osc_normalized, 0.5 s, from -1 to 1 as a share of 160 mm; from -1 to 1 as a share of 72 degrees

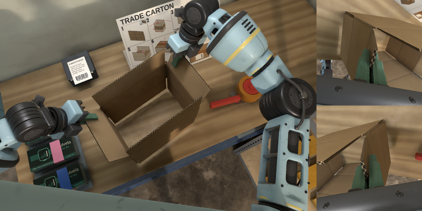R 558 -236 283, -9 28 -95, 29 -91 -30, 3. L 448 65 278, 17 -51 -84, 26 -80 54, 3. Base. Camera 189 -76 967, 33 -9 -94, -27 -96 -1

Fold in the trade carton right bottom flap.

[-0.009, 0.025, -0.135, 0.012, 0.002, -0.002, 1.00, 0.005, -0.022, -0.134, -0.013, -0.003, 0.005, 0.99, 0.000, 0.000, 0.000]
